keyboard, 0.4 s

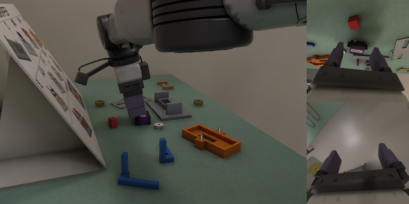R 413 -57 589, -12 99 -8, 15 10 98, 94. L -43 220 602, 19 98 4, -19 0 98, 66. Base. Camera 264, 0 33 94, 100 -1 0

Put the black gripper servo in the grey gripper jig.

L> d1 f13 s1
